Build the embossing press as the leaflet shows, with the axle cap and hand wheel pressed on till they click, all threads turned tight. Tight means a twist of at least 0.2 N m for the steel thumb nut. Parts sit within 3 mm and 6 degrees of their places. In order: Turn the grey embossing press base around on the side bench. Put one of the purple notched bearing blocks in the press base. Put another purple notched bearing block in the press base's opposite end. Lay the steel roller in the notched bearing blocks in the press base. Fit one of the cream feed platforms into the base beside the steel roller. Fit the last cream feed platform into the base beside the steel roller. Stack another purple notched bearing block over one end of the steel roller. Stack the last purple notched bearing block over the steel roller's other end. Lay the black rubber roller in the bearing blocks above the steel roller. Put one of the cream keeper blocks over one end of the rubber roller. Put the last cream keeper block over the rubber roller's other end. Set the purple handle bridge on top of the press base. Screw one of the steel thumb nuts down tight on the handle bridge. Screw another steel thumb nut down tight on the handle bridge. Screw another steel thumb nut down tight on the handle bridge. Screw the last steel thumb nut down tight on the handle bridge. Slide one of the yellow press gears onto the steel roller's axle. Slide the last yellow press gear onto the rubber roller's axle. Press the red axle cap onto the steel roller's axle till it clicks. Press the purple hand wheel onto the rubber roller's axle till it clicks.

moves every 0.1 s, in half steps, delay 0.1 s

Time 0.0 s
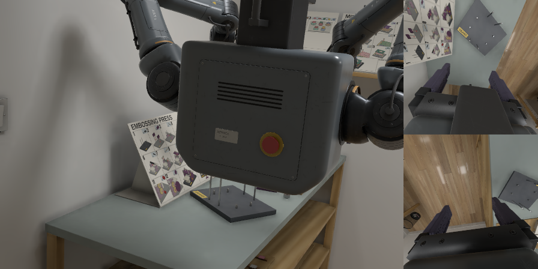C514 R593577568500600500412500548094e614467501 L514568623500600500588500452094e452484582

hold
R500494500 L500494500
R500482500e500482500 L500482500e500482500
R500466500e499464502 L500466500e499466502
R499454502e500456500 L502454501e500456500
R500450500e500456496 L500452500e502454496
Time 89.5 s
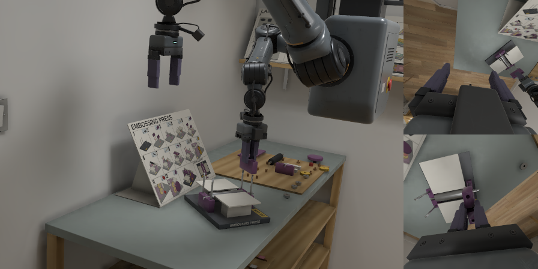C514 R545616629500600500590500543019e561514693 L475548565500600500548500588094e515463503

R500510500
R500510500
R500510500
R500508500
hold
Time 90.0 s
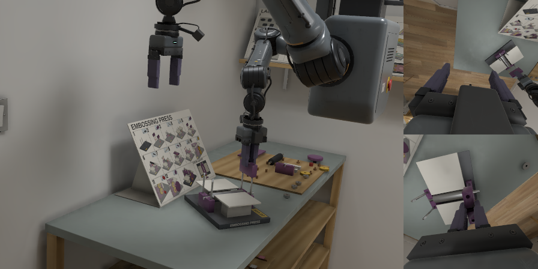C514 R546618629500600500590500543019e560516693 L475548565500600500548500588094e515463503

hold
hold
R500528500
R500558500
R501570498
R498560499
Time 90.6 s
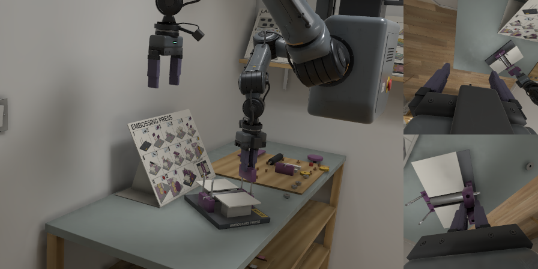C514 R546625629500600500590500543019e559521692 L475548565500600500548500588094e515463503

R498542499e496522494
R498524499
R500510500
R500504500500500500515
hold
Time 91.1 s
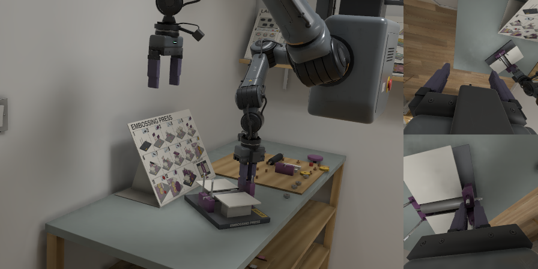C514 R545635629500600500590500543019e558527691 L475548565500600500548500588094e515463503

hold
hold
R500500500
hold
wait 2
R500472500
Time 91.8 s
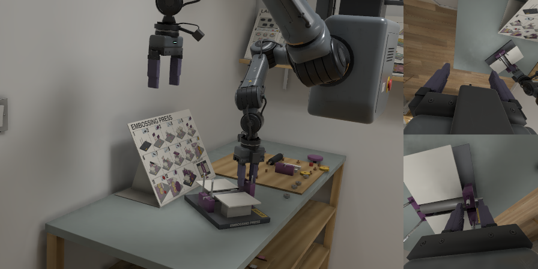C514 R545635629500600500590500543034e558528691 L475548565500600500548500588094e515463502

R502442501
R506428511
R514432528500496500508
R532462565500488500500
R550494599500482500500e582478585
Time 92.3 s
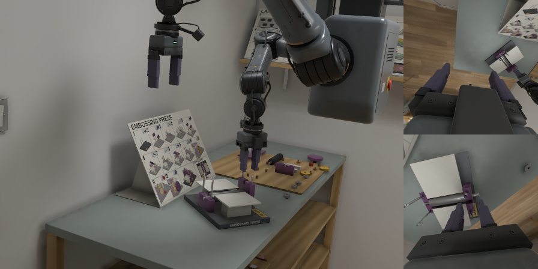C514 R547621632500600500590500544034e562518695 L474548565500600500548500588094e515463502

R560510615500480500500e602488590
R560512617500480500500e617496585
R559514614500480500500e635518580
R560514615500480500500e651526570
R560514615501480498500e662532555
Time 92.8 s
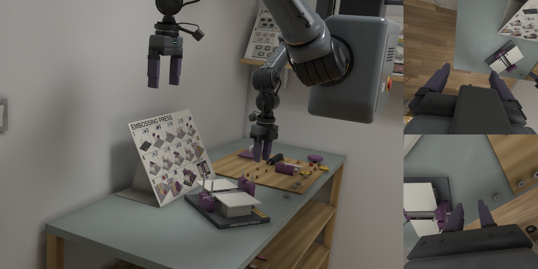C514 R562622662499600500580501560037e592516719 L474548565500600500548500588094e515463502

R560514617501480498500
R560516617500480500500
R559516614500480500500e646518502
R559514614500480500500
R558512616502480501500
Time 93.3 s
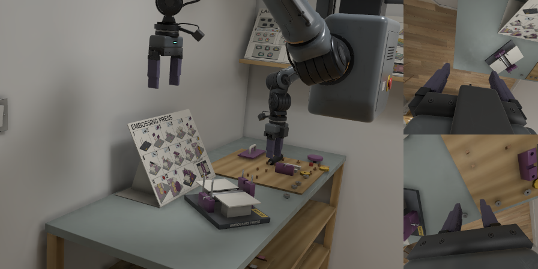C514 R577626691500600500569500572042e635522726 L475548565500600500548500588094e515463502

R558512616502480501500
R557514613500480500500
R551516602500482500500
R543520585502484501500
R527530556502490501500
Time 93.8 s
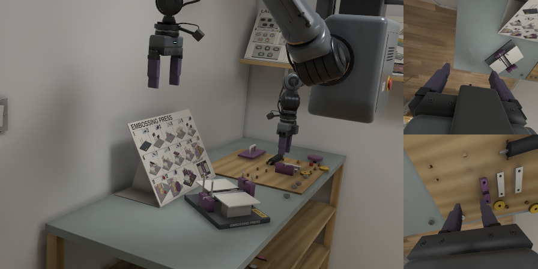C514 R594630722500600499555501584042e659525720 L475548565500600500548500588094e515463502

R516534529500494500500
R506524511
hold
hold
hold
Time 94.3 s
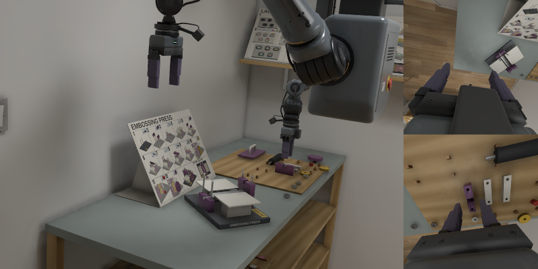C514 R600636733500600499548501588042e659525720 L475548565500600500548500588094e515463502

hold
R498518499
R498538499
R498544499
R500538500
R500530500
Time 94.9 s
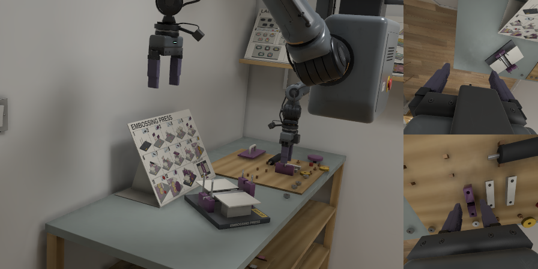C514 R599643733500600500548500588042e655526722 L475548565500600500548500588094e515463503

R501520498500498500460
R500510500500498500460
R500504500502500501460
R500500500
hold
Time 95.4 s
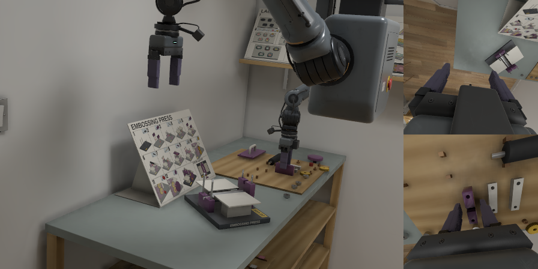C514 R599648733500600500548500588042e653527722 L475548565500600500548500588094e515463502

R499500502500500500473
R500500500
hold
R500496500
R497478497
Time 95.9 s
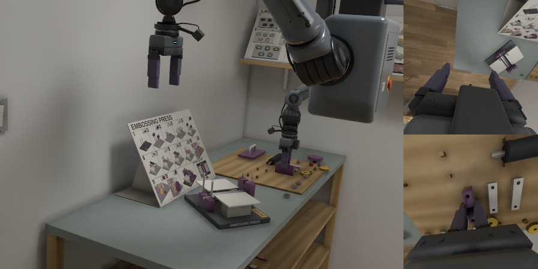C514 R599648732500600500548500588019e653527722 L475548565500600500548500588094e515463502

R490460487500502500500
R471460461498506499500
R451468432498510499500
R436474412501512498500
R431476404501514498500
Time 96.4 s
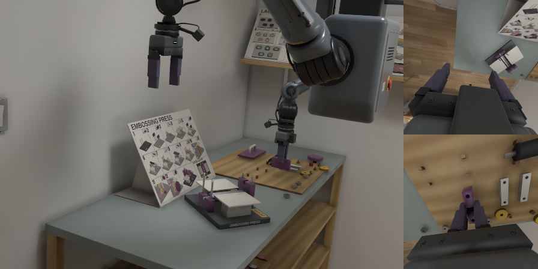C514 R593639724499600500552500586019e653526722 L475548565500600500548500588094e515463502

R429474400500516500500
R429472400500516500500
R429468400498514499500
R429466400498514499500
R430464403500516500500e386494495
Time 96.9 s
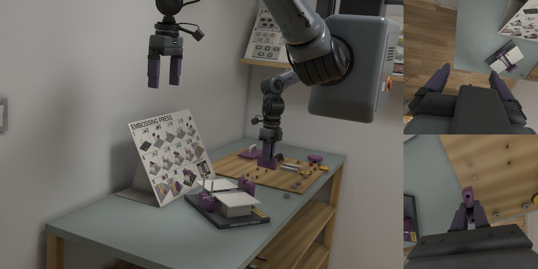C514 R571631694500600500564500577019e631528726 L475548565500600500548500588094e515463503

R431464404500516500500
R431462405500514500500
R430460401500514500500e374474463
R428460402500516500500e371456451
R429462405500516500500e380452440
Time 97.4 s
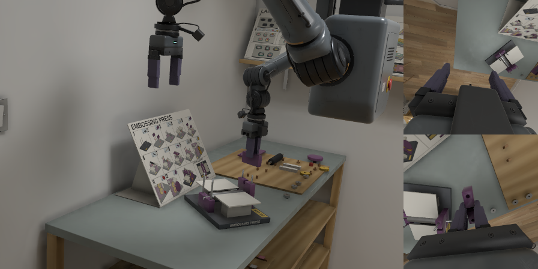C514 R552620667500600501574500567019e598525721 L475548565500600500548500588094e515463503

R431466404498516499500e389456426
R430470401500516500500e396458418
R427478399500514500500e408474417
R427484399499514502500e416488408
R428490397499514502500e424480400
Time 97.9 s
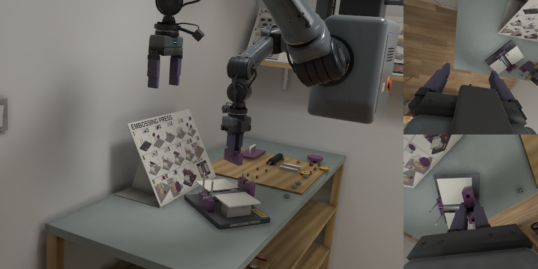C514 R532613640501600500583499555019e567514700 L475548565500600500548500588094e515463503

R427494399499514502500e433486395
R432496406500514500500e446500401
R439498416500514500500
R460514443499508502500
R480526471499504502500
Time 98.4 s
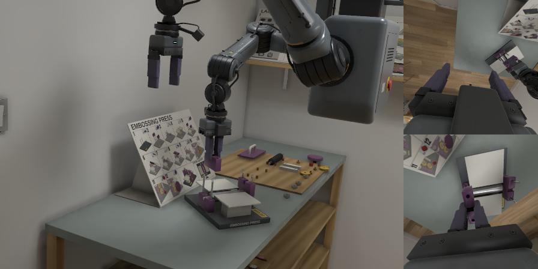C514 R513612615500600500590499544019e549513673 L474548565500600500548500588094e515463503

R494520493
hold
hold
hold
hold
hold
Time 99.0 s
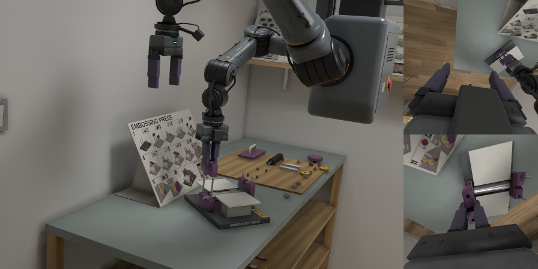C514 R512615613500600500590500543019e548516669 L475548565500600500548500588094e515463503

R499500502502498501500
R499502502
R500506500
R500508500
R500510500
R500510500
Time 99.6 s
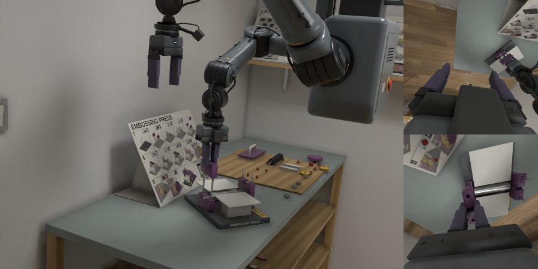C514 R512616613500600501590500544019e547516669 L475548565500600500548500588094e515463502

R500508500
R500506500
hold
hold
hold
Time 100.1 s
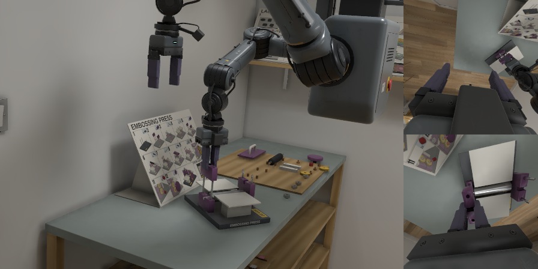C514 R512618613500600501590500544019e547517669 L475548565500600500548500588094e515463503

R500530500
R500558500
R500566500
R500558500
R500542500
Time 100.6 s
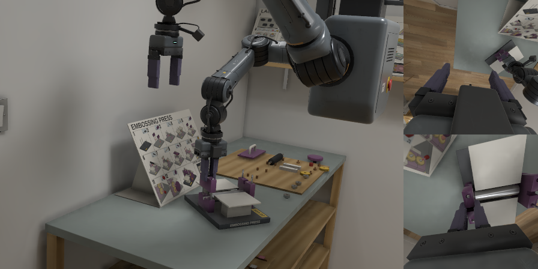C514 R512630613500600501590500544019e546524667 L475548565500600500548500588094e515463503

R500526500
R500510500
R500504500500500500515
hold
hold
hold
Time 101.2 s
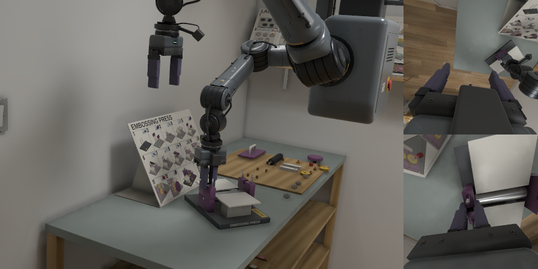C514 R512635613499600501590500544019e546528666 L475548565500600500548500588094e515463503

hold
hold
hold
hold
R500470500
R501440503e504458515
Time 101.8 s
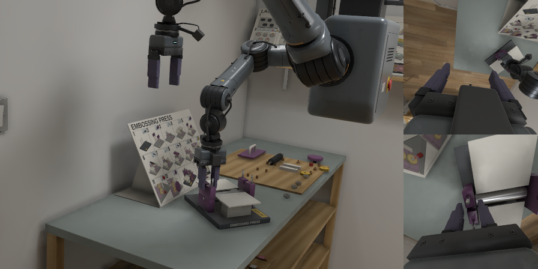C514 R512635613499600501590500544034e546528666 L475548565500600500548500588094e515463503

R506426516500502500500e507448527
R518434534500506500517e516452547
R537464569500512500500e531468577
R555494603500518500500
R559510618498520499500
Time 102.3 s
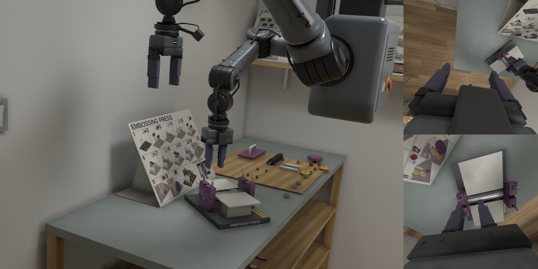C514 R518619624499600501593501538038e551517677 L475548565500600500548500588094e515463502

R562516620499520497500
R562516620501520498500e577498593
R561514619500520500500e587496589
R561514619500520500500e596498585
R561514619500520500500e599500573
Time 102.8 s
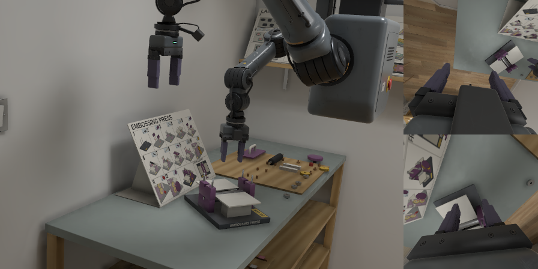C514 R535623658499600500598501519051e572517705 L475548565500600500548500588094e515463502

R561514617500520500500e605500564
R561514619500520500500
R561514619499520497500e617520548
R559514618500520500500
R561514617500520500500
